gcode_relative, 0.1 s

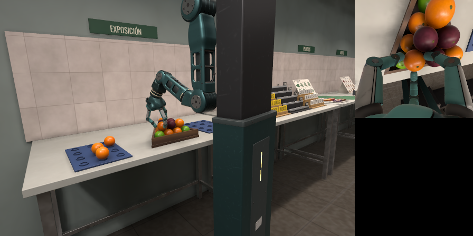R 365 -17 102, 5 -27 -96, -67 -72 17, 51, tips 0 -33 152, 30 17 152, -30 17 152. Base. Camera -437 603 323, 72 -66 -19, -68 -73 -4

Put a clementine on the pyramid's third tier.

G91 G1 X0.0 Y0.0 Z0.0 A0.0 B0.0 C0.0 S51.3
